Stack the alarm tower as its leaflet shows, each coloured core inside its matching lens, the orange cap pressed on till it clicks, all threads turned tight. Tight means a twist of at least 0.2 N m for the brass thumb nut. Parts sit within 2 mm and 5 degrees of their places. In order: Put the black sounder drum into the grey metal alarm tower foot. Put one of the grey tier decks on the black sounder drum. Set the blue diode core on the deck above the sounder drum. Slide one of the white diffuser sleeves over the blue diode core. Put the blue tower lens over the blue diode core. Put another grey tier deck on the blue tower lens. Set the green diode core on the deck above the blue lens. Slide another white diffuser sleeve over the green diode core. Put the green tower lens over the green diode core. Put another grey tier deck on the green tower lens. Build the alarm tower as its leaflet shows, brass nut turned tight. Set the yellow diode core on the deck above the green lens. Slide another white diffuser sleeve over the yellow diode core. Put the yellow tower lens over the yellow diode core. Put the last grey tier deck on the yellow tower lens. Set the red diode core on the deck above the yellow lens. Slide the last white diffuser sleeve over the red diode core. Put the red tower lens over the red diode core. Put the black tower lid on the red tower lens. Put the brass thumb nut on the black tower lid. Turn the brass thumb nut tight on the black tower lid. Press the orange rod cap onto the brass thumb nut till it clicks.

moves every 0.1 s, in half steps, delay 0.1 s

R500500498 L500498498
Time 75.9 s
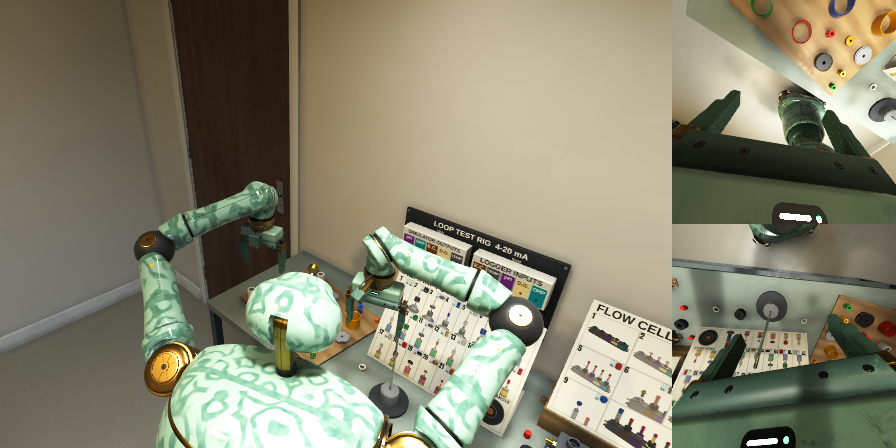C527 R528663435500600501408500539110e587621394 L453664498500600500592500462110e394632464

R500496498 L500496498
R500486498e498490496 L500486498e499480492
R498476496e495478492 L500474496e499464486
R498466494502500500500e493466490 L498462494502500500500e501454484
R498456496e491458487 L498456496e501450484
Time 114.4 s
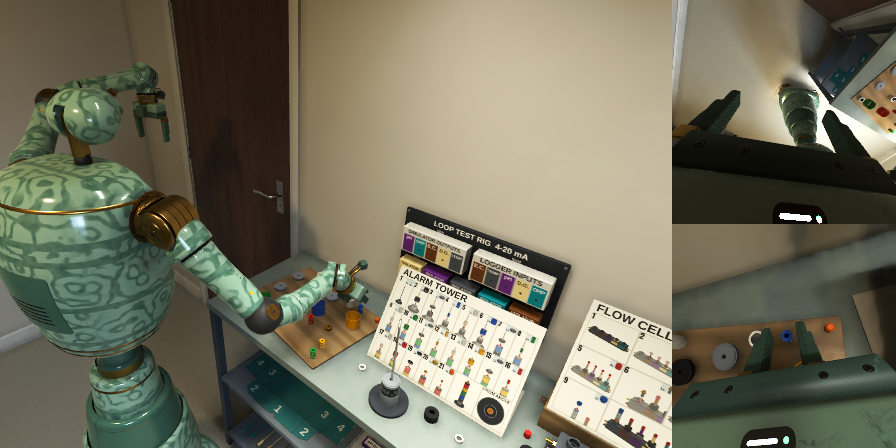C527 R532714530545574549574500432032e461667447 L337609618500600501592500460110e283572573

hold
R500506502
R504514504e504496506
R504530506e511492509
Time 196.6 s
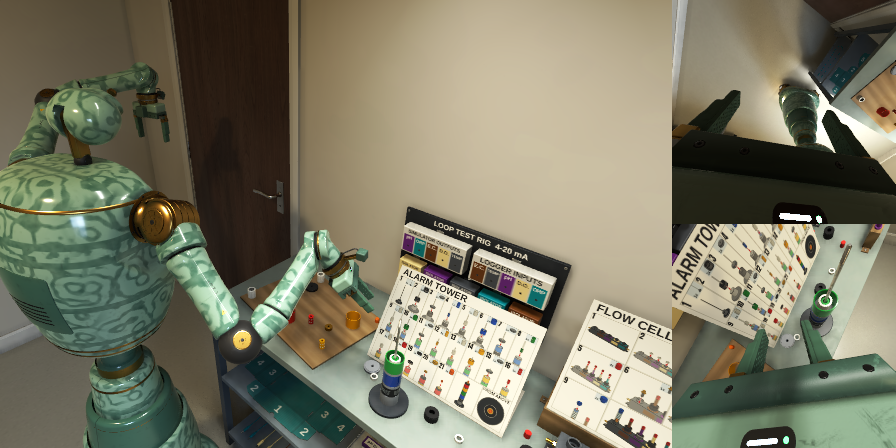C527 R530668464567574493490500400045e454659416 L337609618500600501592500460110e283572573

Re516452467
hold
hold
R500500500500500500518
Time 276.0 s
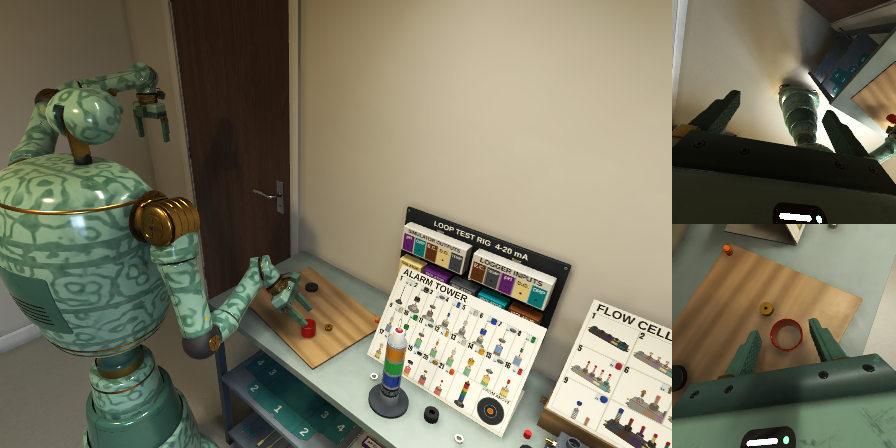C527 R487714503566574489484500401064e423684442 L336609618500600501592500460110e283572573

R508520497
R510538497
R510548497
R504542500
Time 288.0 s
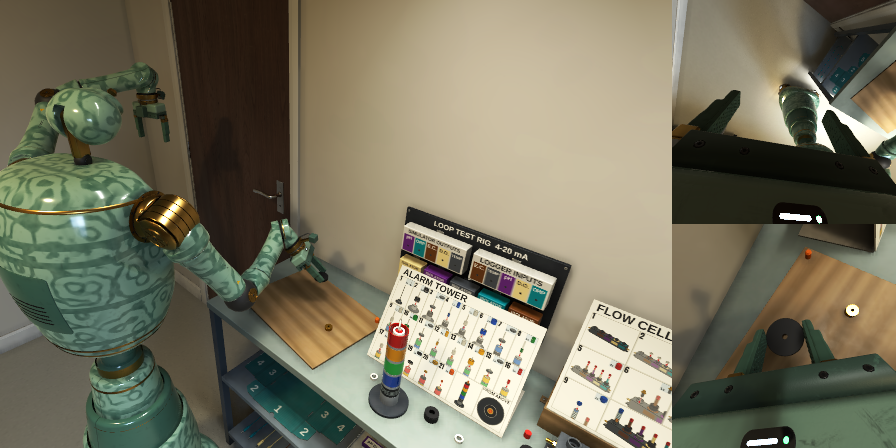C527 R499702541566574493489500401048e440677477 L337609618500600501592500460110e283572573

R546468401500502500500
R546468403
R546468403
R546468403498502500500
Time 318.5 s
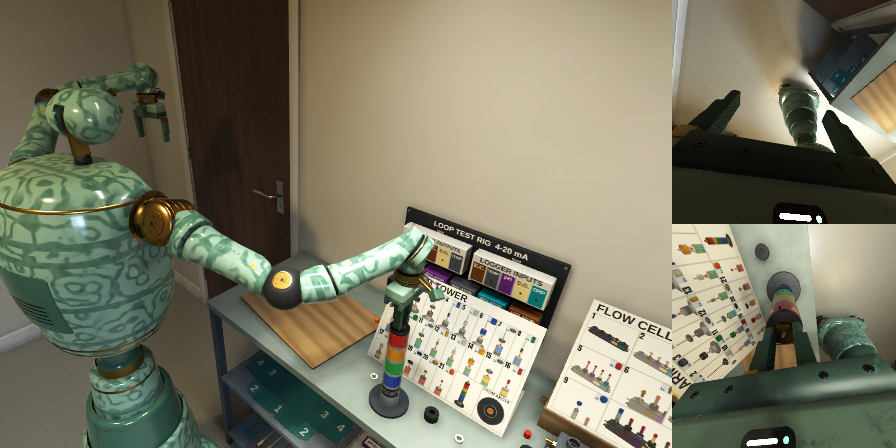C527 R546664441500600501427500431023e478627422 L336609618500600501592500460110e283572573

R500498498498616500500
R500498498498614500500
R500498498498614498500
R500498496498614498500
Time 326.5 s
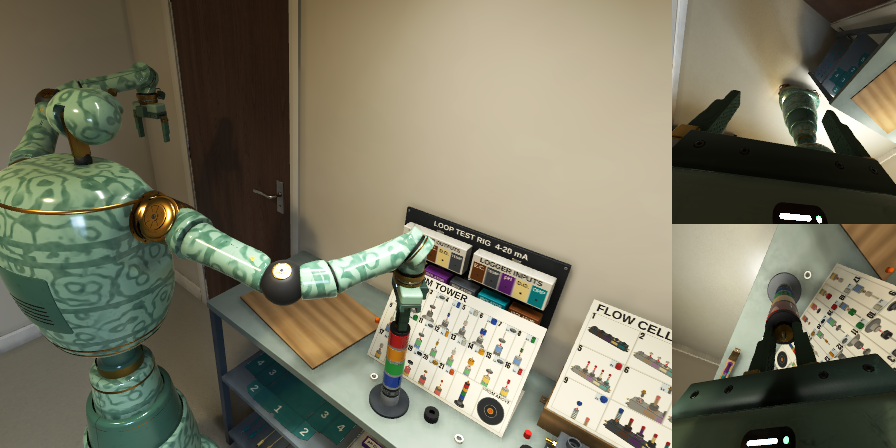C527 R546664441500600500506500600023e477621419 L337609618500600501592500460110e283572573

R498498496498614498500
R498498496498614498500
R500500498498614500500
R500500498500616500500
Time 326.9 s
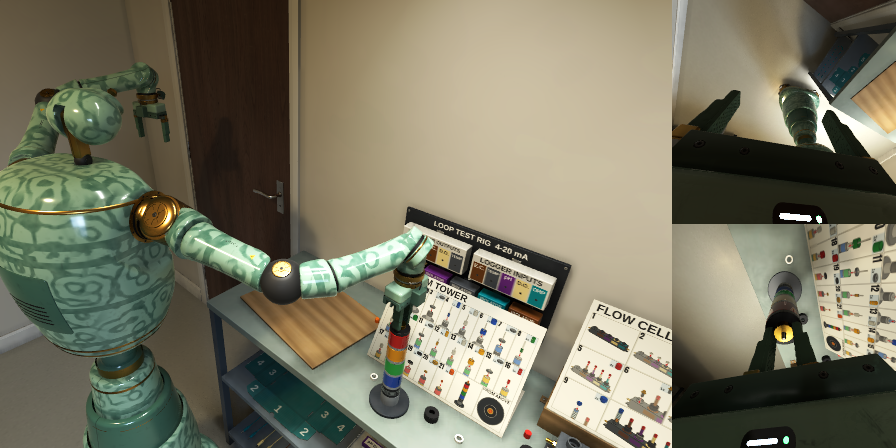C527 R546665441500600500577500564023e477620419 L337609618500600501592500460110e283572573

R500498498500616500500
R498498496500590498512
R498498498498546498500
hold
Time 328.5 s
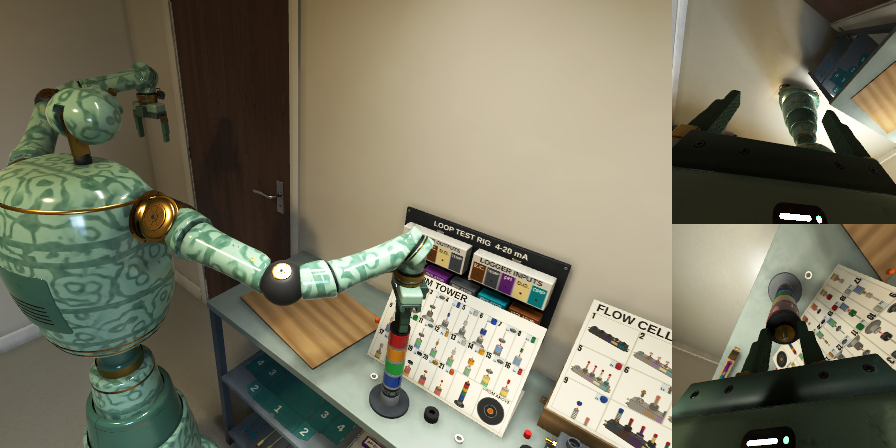C527 R546665441500600500484500599035e477621420 L337609618500600501592500460110e283572573

R498498500500386502500e500502502
R500498500500386502500
R500500500500386500500
R500500500502386500500
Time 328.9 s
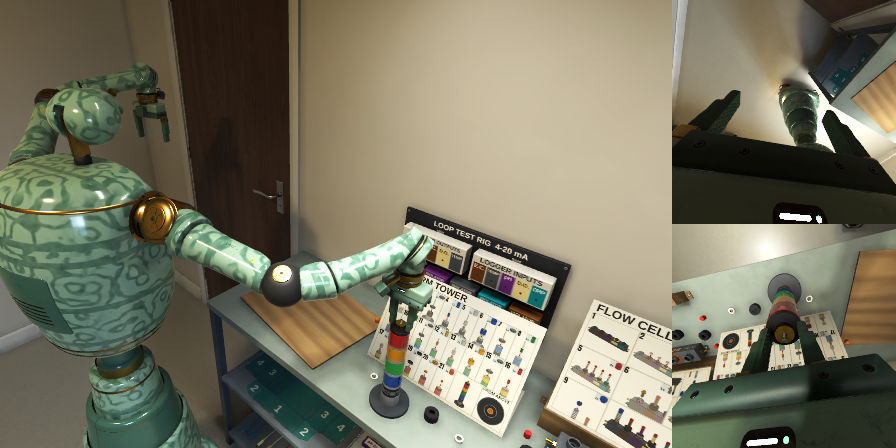C527 R546664441500600500416500555035e477623420 L336609618500600501592500460110e283572573

R498500500502388500500
R498500498500386500500
R500500500500384500500
R500498500500386500500
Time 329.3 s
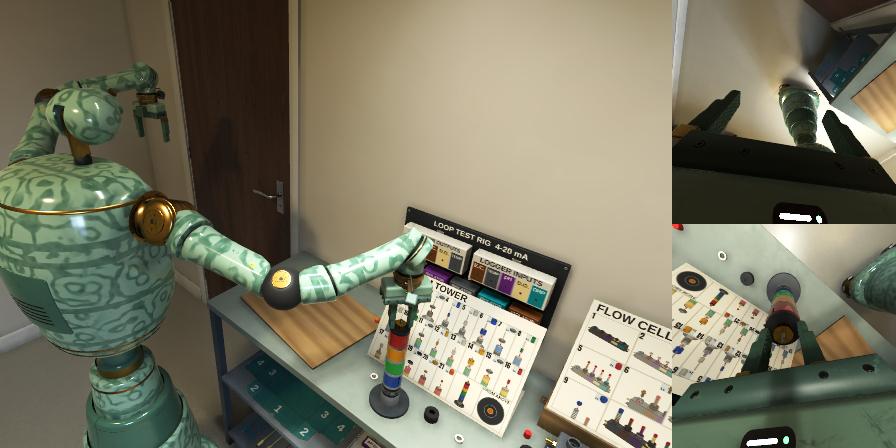C527 R546665440500600500403500475035e477626421 L337609618500600501592500460110e283572573

R500498500500388500500
R500500500500386500500
R500500500500386500500
R498500500500386500500
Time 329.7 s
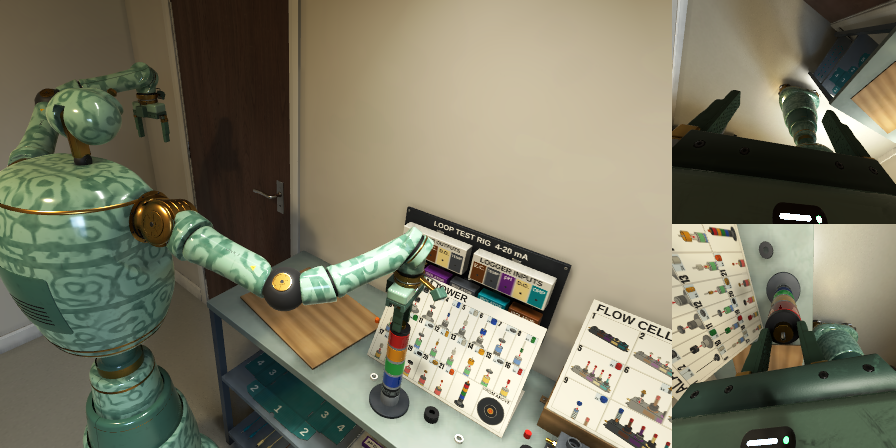C527 R546665441500600500453500412035e478627423 L337609618500600501592500460110e283572573

R498498500500386500500
R500498500500386502500
R500500500500386502500
R500500500502386500500
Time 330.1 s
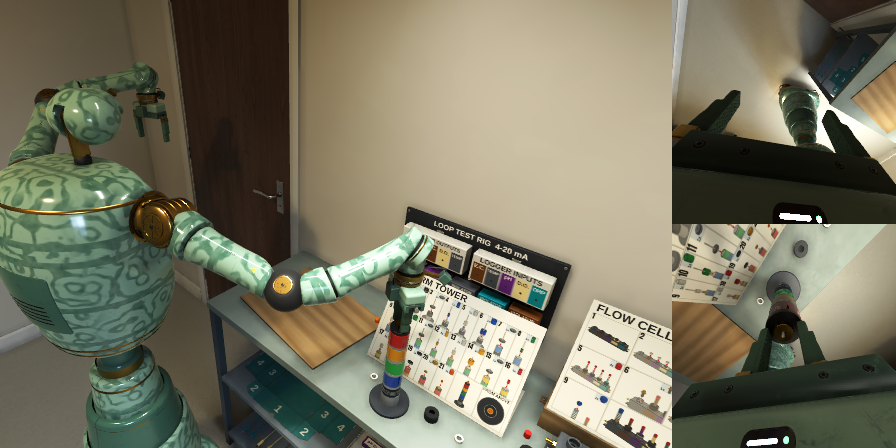C527 R546664441500600500533500405035e478630425 L336609618500600501592500460110e283572573

R498500500502386500500
R498498498500410500500
R500498500500454500500
R500500500
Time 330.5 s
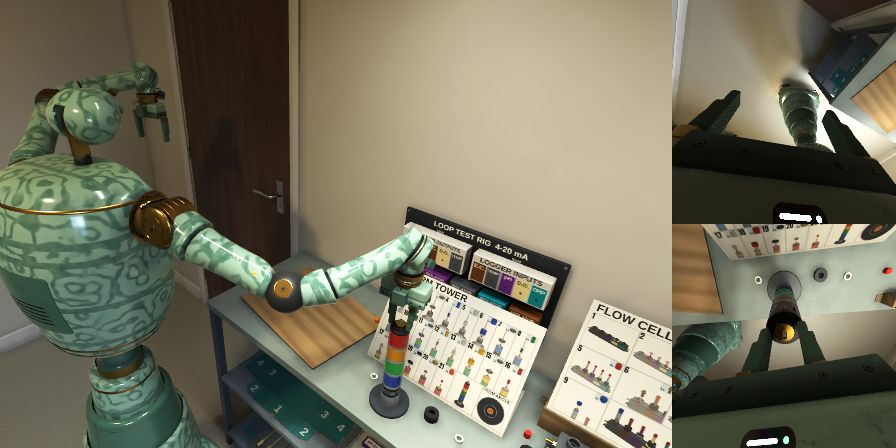C527 R546664440500600500586500449035e478632427 L337609618500600501592500460110e283572573

hold
hold
R500498500500502500465
hold
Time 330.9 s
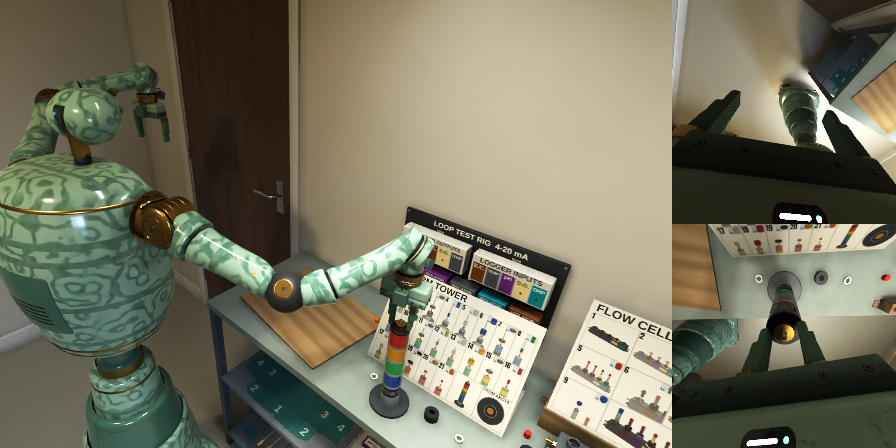C527 R546665441500600500587500451035e478632427 L337609618500600501592500460110e283572573

hold
R500500500
R500502500500524500500
R500504500500568500500
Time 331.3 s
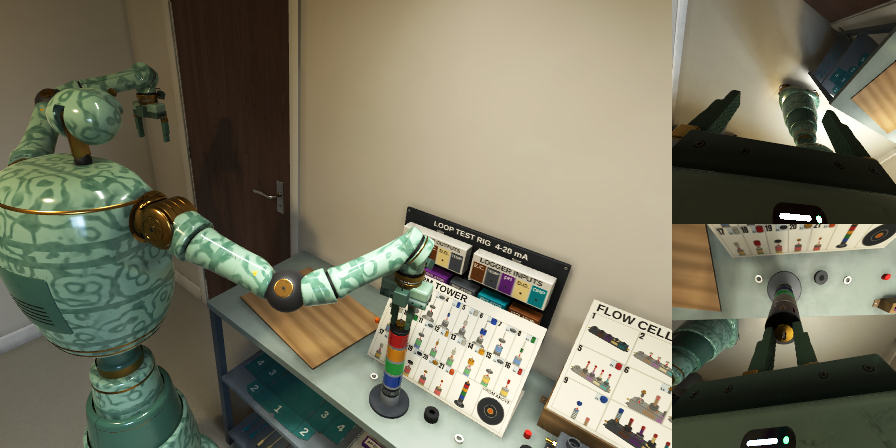C527 R546665440500600500586500449024e478632427 L336609618500600501592500460110e283572573

R500506500498602500500
R500506498498614500500
R500506498500614498500
R500504498500614498500
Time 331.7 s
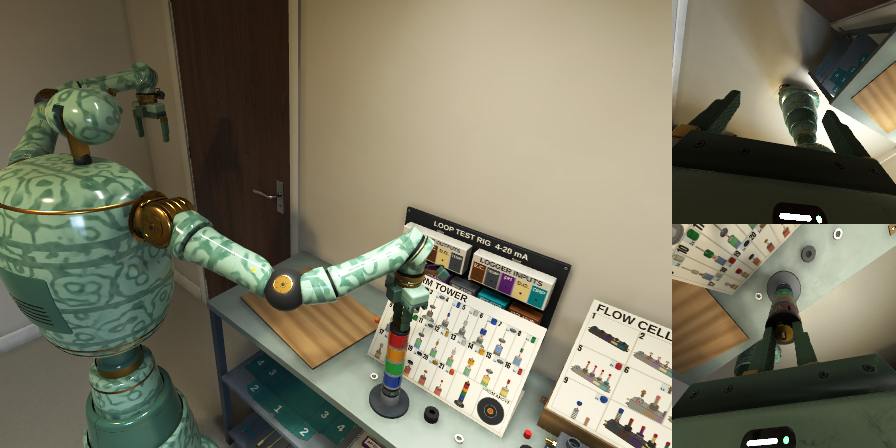C527 R546665441500600500532500405024e478630425 L336609618500600501592500460110e283572573

R500504498498616500500
R500506498498616500500
R500504498498614500500
R500504498500614500500
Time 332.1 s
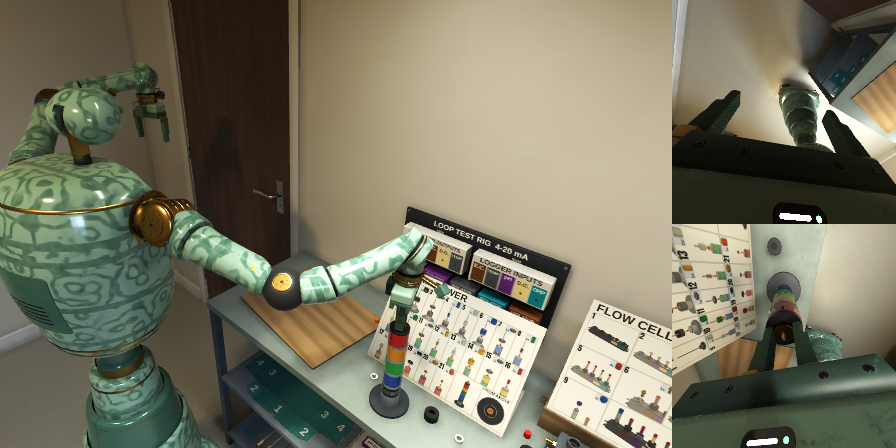C527 R546665441500600500452500412024e478628423 L336609618500600501592500460110e283572573

R500504496500616500500
R500506496500616500500
R500504496498616500500
R500504496498616500500
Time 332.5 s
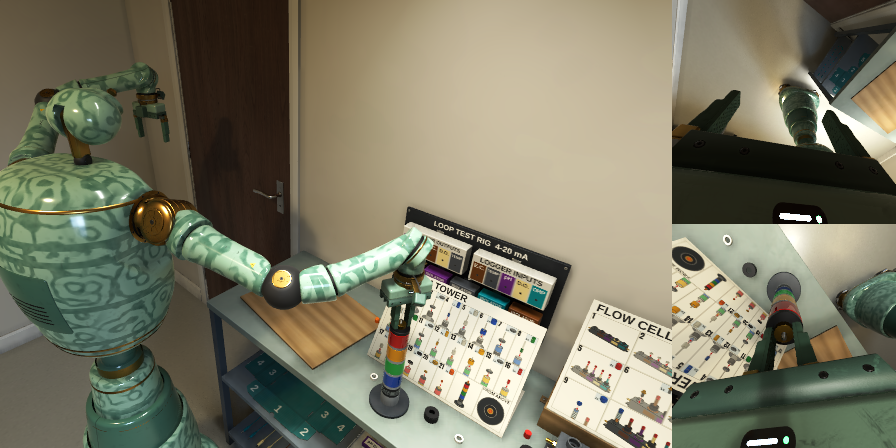C527 R546665441500600501403501476023e477626422 L336609618500600501592500460110e283572573

R500504496498616500500
R500504496498614500500
R500504496498616500500
R500504496498616500500
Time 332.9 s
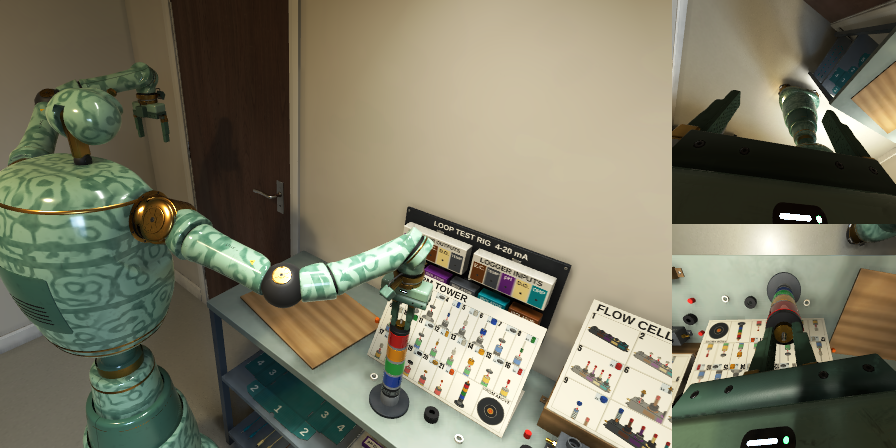C527 R546665441500600500417500556023e477624420 L336609618500600501592500460110e283572573

R500506496498614500500
R500504496498614500500
R500504496498616500500
R500504496498618500500
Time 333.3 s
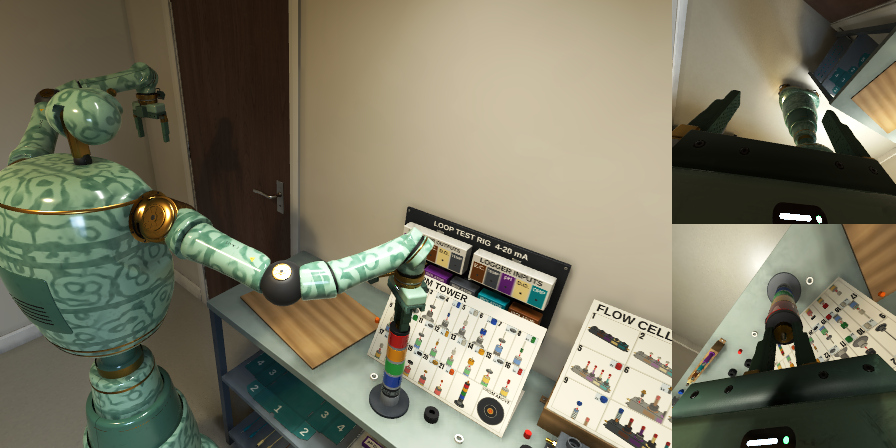C527 R546665441500600500484500599023e477622420 L336609618500600501592500460110e283572573

R500504496498616500500
R500506496498616500500
R500504496498600500500
R500500500500486500500
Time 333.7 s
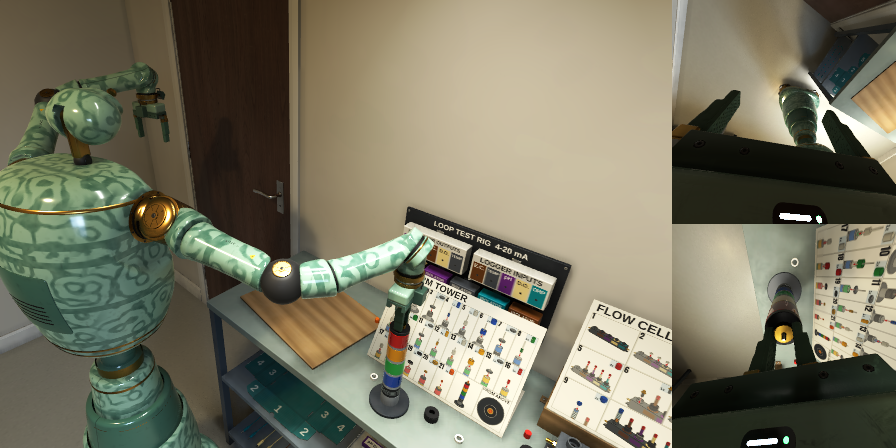C527 R546665441500600500561500579023e477621419 L336609618500600501592500460110e283572573

hold
R500500500
hold
hold
R500500498500498500517
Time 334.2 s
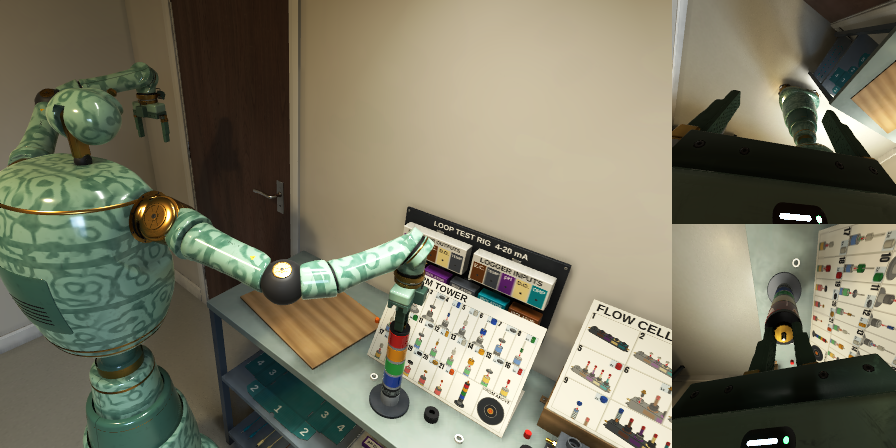C527 R546665441500600500549500587023e477621419 L337609618500600501592500460110e283572573

hold
hold
hold
R498498500500496500500
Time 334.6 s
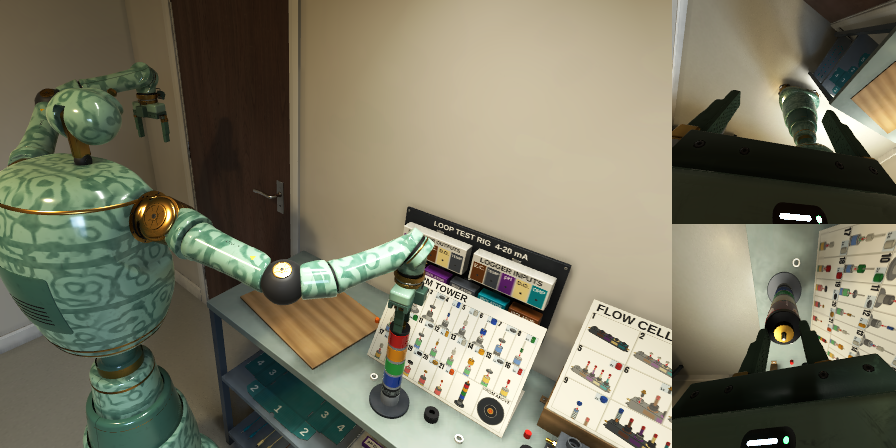C527 R546665441500600500548500588040e477621419 L337609618500600501592500460110e283572573

R498498500500460500500
R500498500500418500500
R500496500500394500500
R500496500500390502500
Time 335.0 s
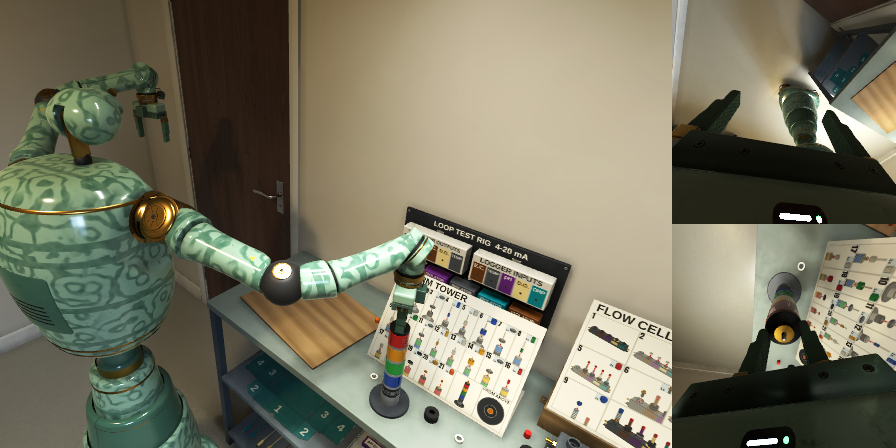C527 R546665441500600500521500598040e477622420 L336609618500600501592500460110e283572573

R498496500500390502500
R498496500500390500500
R500496500502390500500
R500496500500390502500
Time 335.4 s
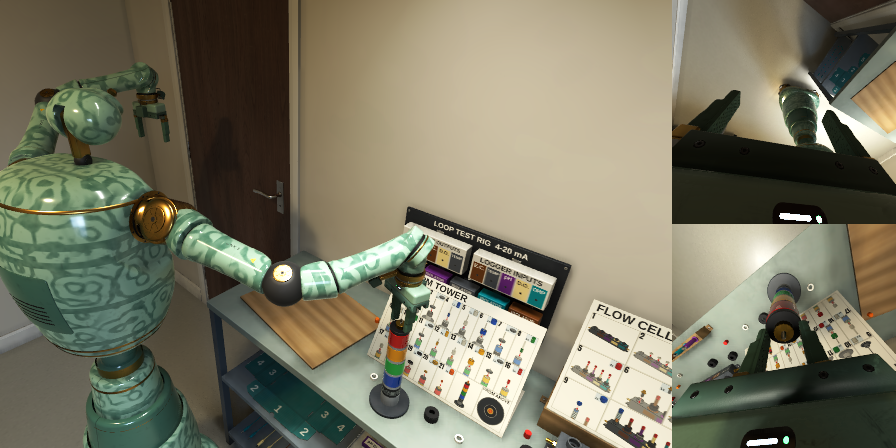C527 R546664441500600500445500583040e478623421 L337609618500600501592500460110e283572573

R500496498500390500500
R500496500500390500500
R500496500500388500500
R500496500500390500500
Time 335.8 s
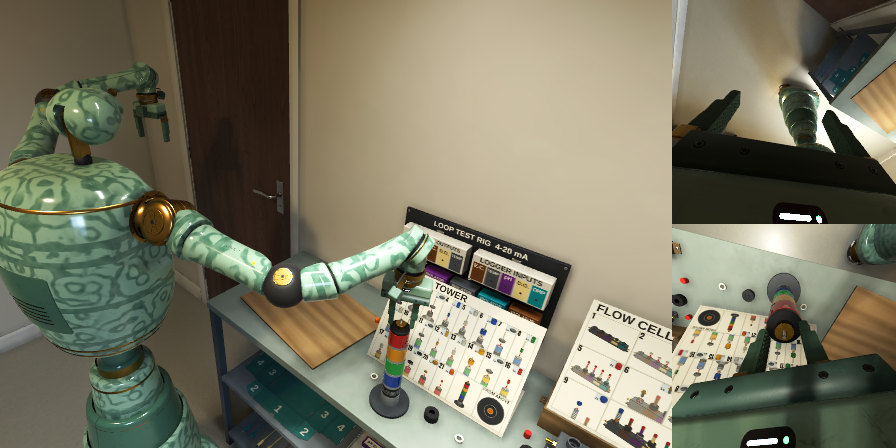C527 R546664441500600500402500518040e478625422 L337609618500600501592500460110e283572573

R498498500500390500500
R498498500500390500500e502504502
R500496500500390502500
R500494498500394502500
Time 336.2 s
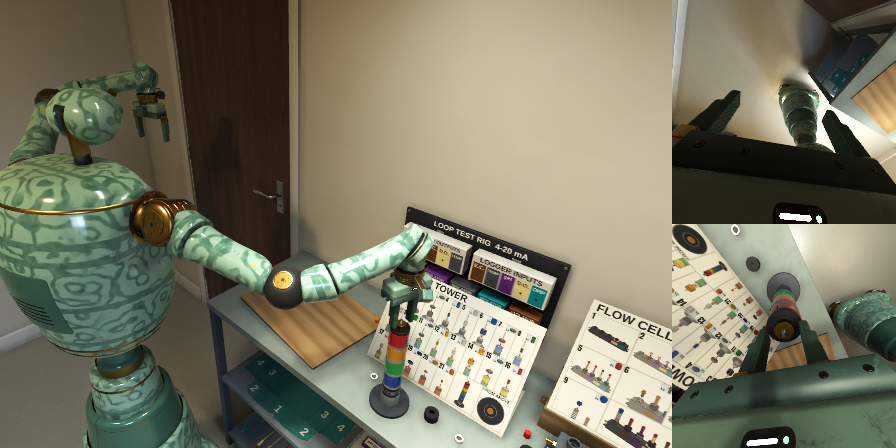C527 R546663441500600500418500442040e478627423 L337609618500600501592500460110e283572573

R500482500502430500500
R500470500500470498489
R496462506498494496500
R489464517497498492500
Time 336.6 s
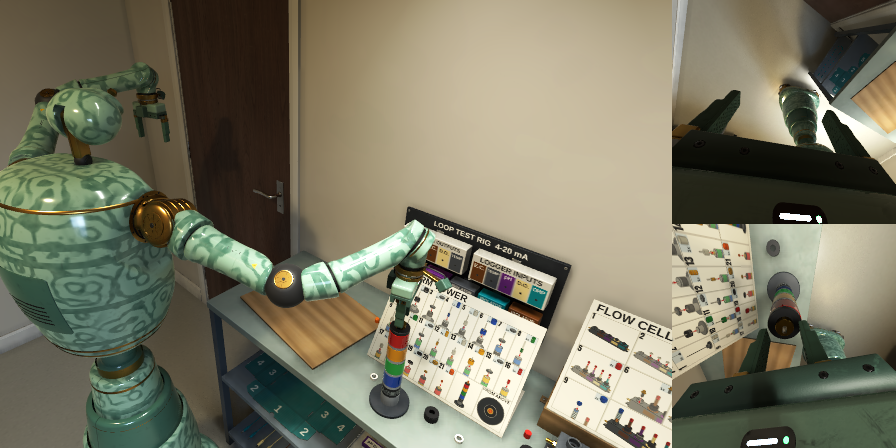C527 R546660441500600500458500409029e479626424 L337609618500600501592500460110e283572573

R482482535493496482500
R475504552490494473500
R470516562490492469500
R466518564488490467500
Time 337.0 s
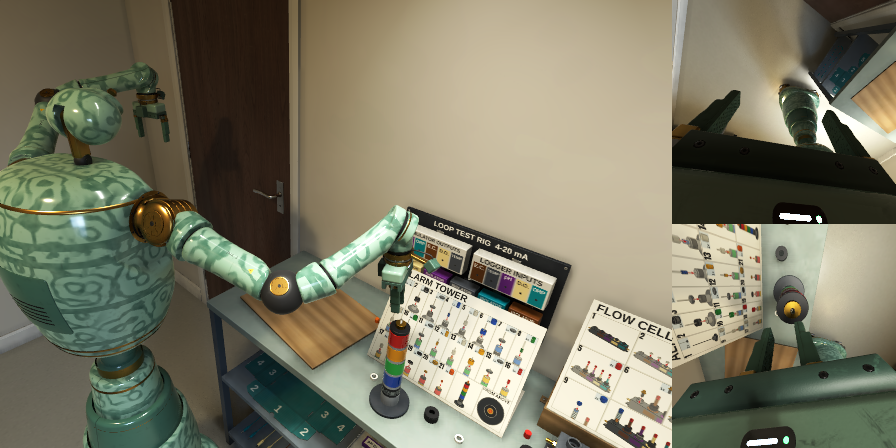C527 R543656448513599495461500408029e476630421 L337609618500600501592500460110e283572573

R466518566488490467500
R468518568490490467500
R471522574490490467500
R473528578490488467500
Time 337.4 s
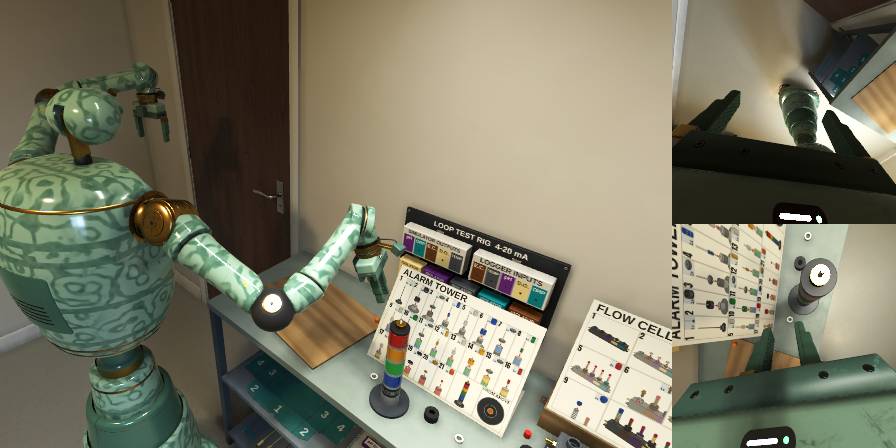C527 R536659461538592488467501405029e471639419 L336609618500600501592500460110e283572573

R477540584490488469500e501516518
R484550587492488472500
R496558588495486478500
R507566584495486484500
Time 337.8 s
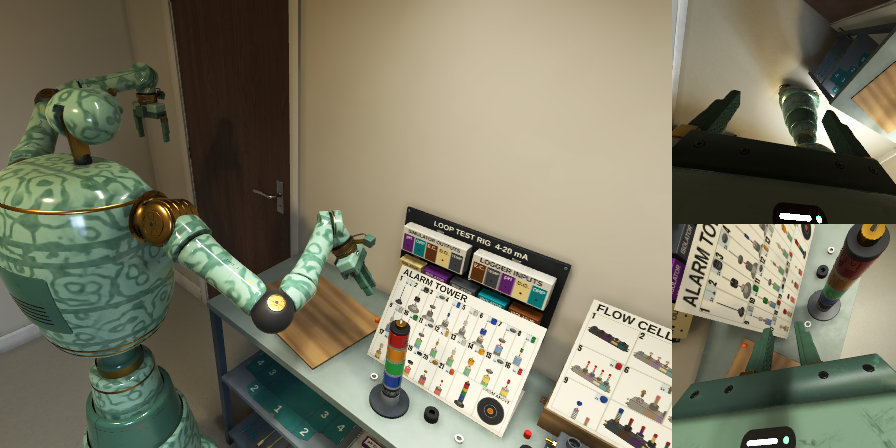C527 R531667479558580485475500403029e472642422 L336609618500600501592500460110e283572573

R517574579497488490500e517514553
R525580575500490496500e504538562
R527582570502488500500
R529580570502488500500
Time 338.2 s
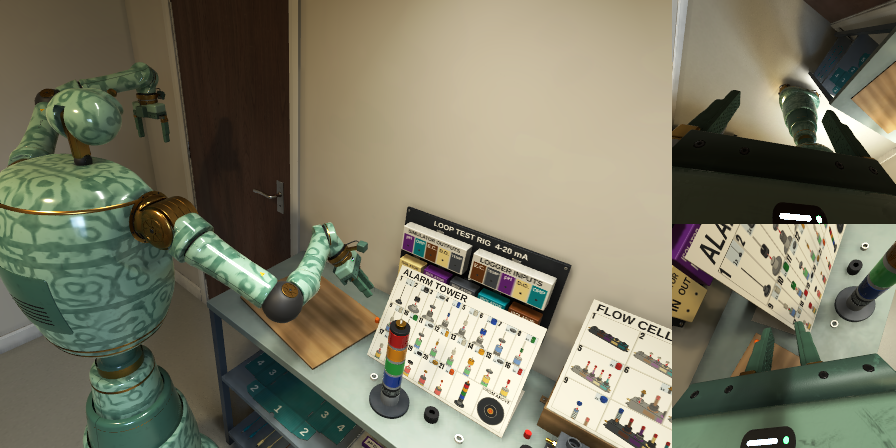C527 R534682496566574488483499401029e475645433 L337609618500600501592500460110e283572573

R528582568500488500500
R530582568500490500500
R530582562502490500500
R528580554502492500500
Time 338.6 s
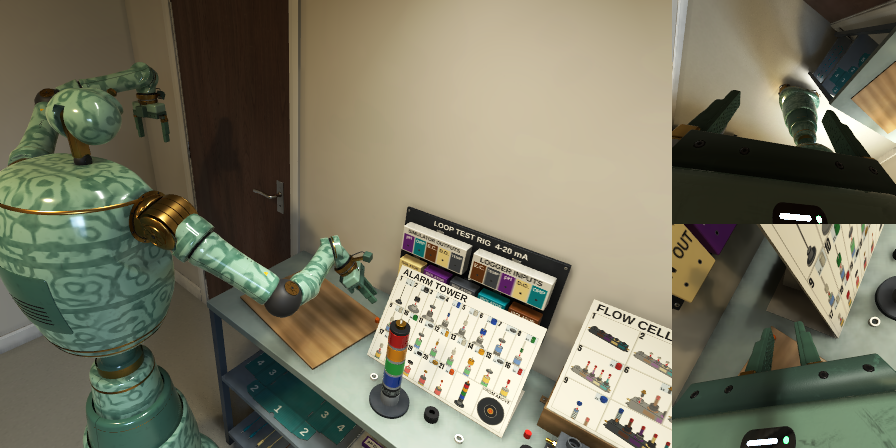C527 R540699510566574493490499400029e473653449 L337609618500600501592500460110e283572573

R522566533500494498500
R515546513
R508524499
hold
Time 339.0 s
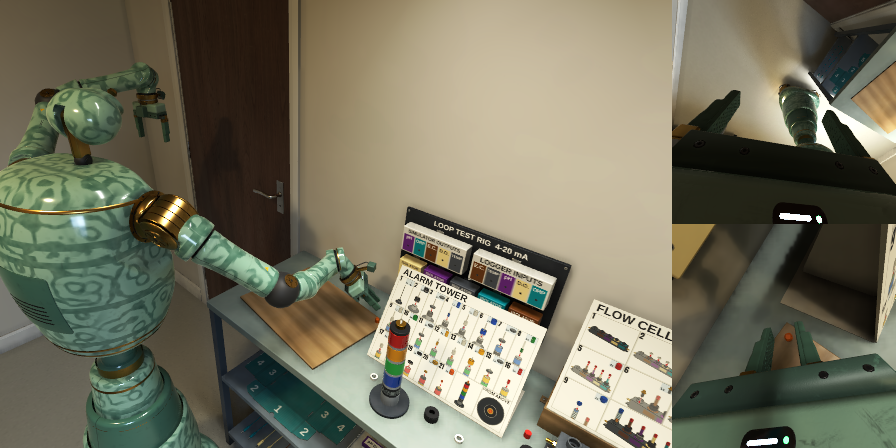C527 R545713519567574496495499400029e471657461 L337609618500600501592500460110e283572573

hold
R500500498
R500500498
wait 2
R502498498
hold
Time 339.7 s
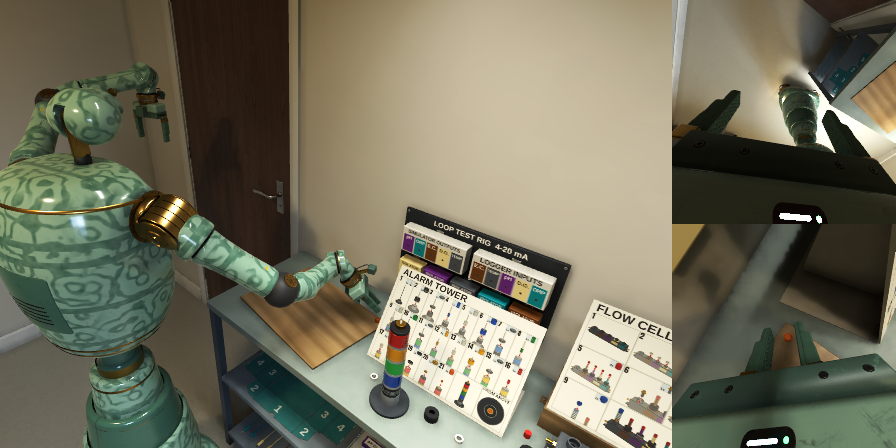C527 R545714518567574496495499400029e470657461 L337609618500600501592500460110e283572573

hold
hold
R502510498
R506526500
R506544502502500502500
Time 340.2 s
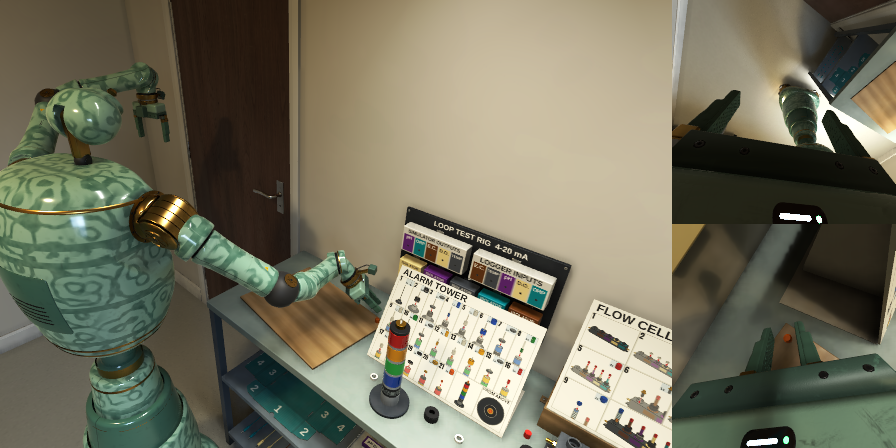C527 R546715518567574496494499400029e470657461 L336609618500600501592500460110e283572573

R506554502
R504546500
R500532498
R498518498
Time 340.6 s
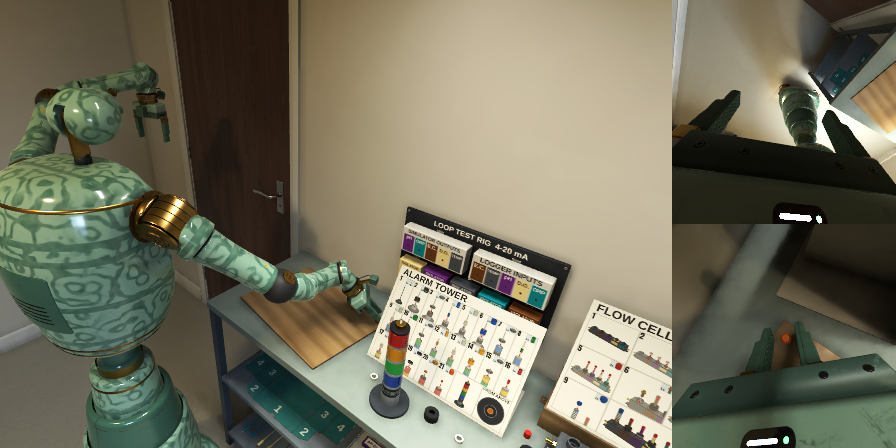C527 R547725518566575496494500400029e468658467 L337609618500600501592500460110e283572573

R498512500
R500506500
hold
hold
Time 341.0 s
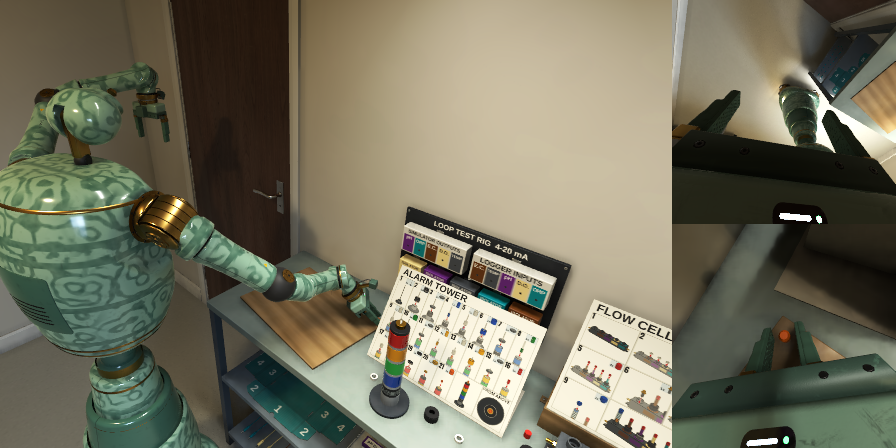C527 R547728518566575496494500400029e468659469 L336609618500600501592500460110e283572573

R500498498500500500471
hold
hold
hold
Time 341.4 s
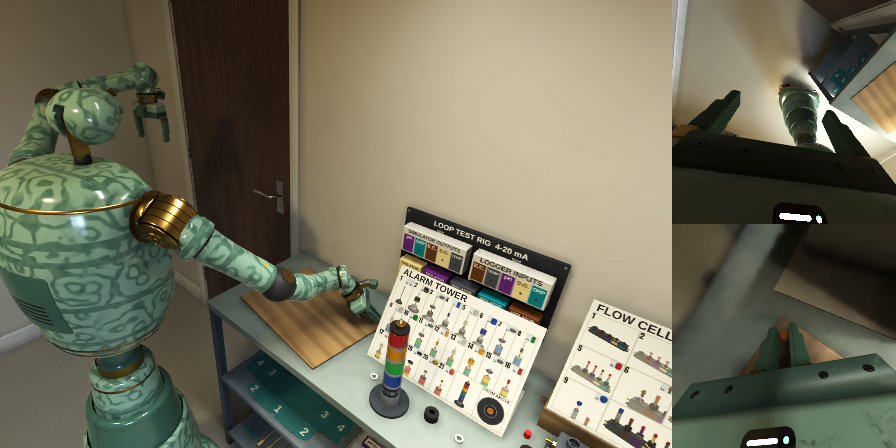C527 R547728518566575496494500400014e468659469 L337609618500600501592500460110e283572573

R500496500
R500482500
R500462500
R498432498
R496408494
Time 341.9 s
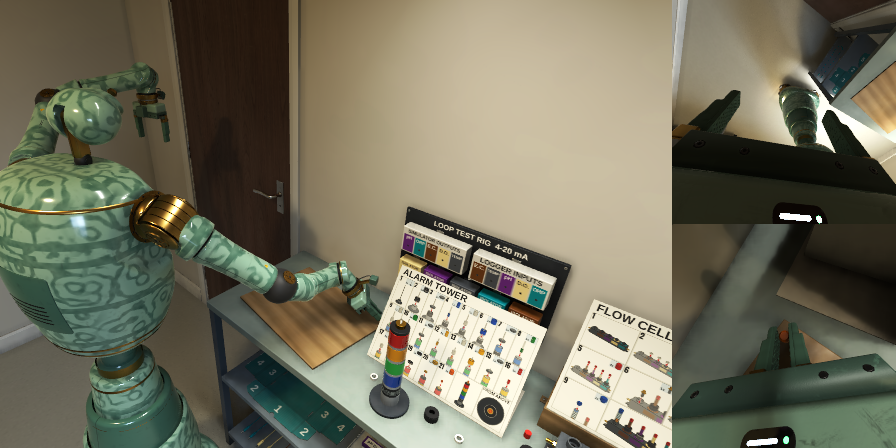C527 R547723518566575496495500400014e469658467 L337609618500600501592500460110e283572573

R485396483500502500500
R472396472
R461400460500504500500
R457404453
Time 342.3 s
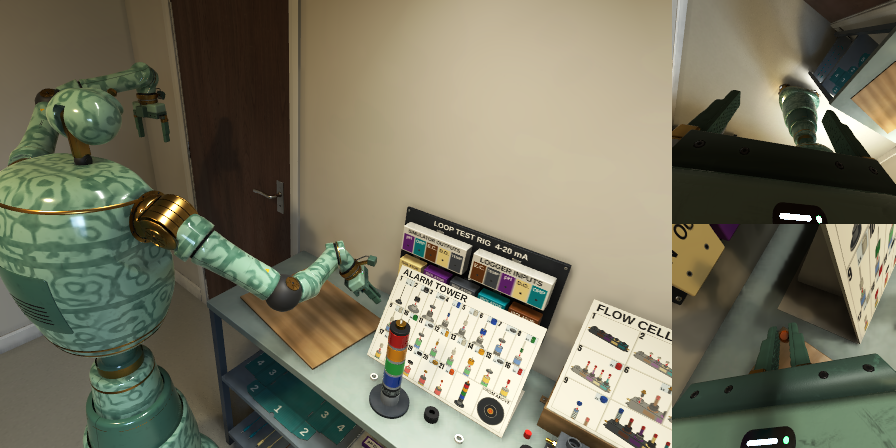C527 R543702514567574496494500400014e473654454 L337609618500600501592500460110e283572573

R462408444498506502500
R472412436498506502500e512456431
R485418423500506500500e511442423
R496424412500504500500e507432419
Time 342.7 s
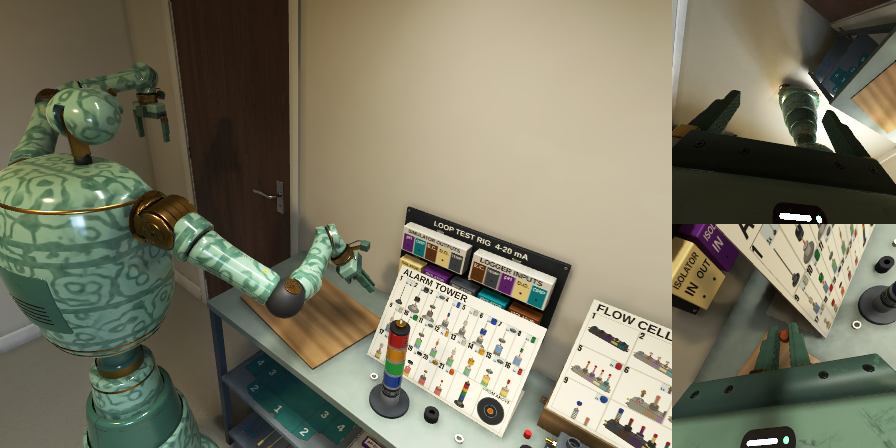C527 R536683502567574494491501400014e476646439 L337609618500600501592500460110e283572573

R508430409498504502500e493450424
R518438407e476488437
R526442402498504500500e464518446
R530444398
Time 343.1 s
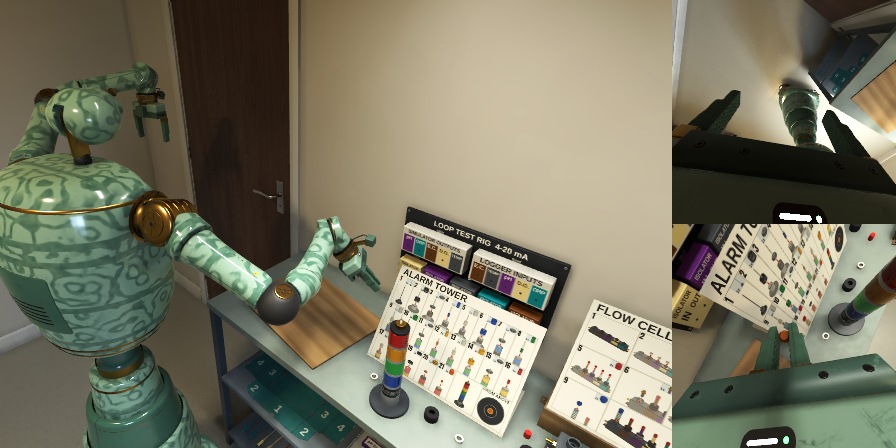C527 R538669484566575493490500401014e474637423 L336609618500600501592500460110e283572573

R530446398500504498500
R530446398500506498500
R530446398
R526452398498504500500
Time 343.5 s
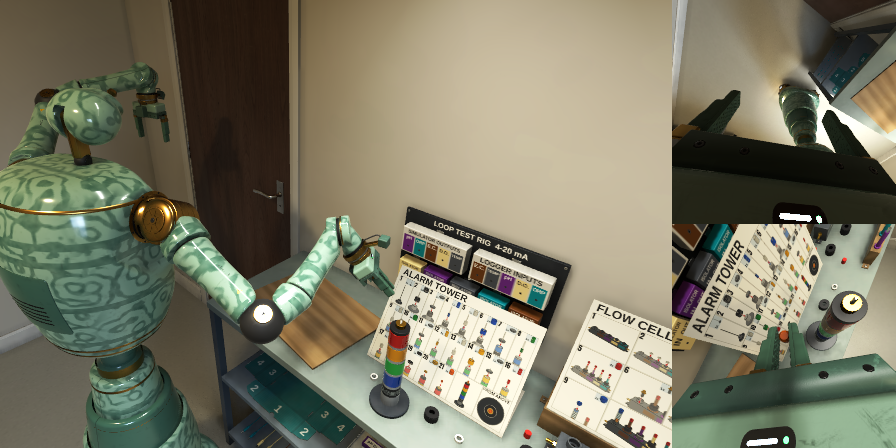C527 R544657463566574492488501401014e466643415 L336609618500600501592500460110e283572573

R519470395
R512492399
R506514430
R502524464
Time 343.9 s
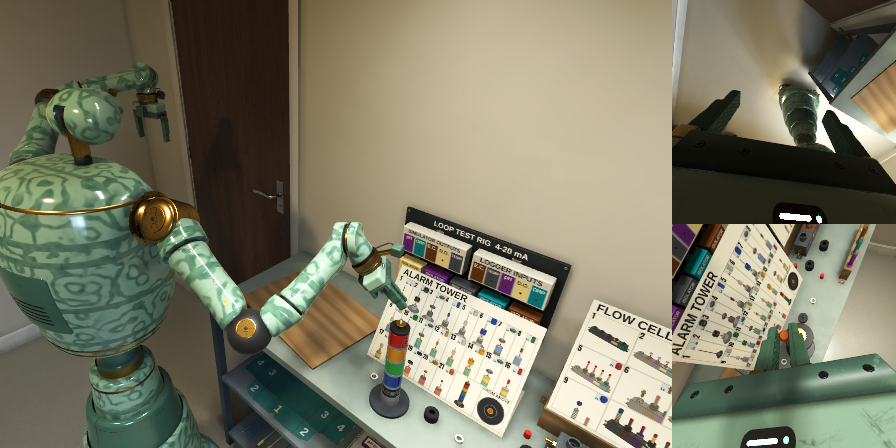C527 R547653443566575491486500401014e461646410 L337609618500600501592500460110e283572573

R499518488
hold
R500500498
R500500498
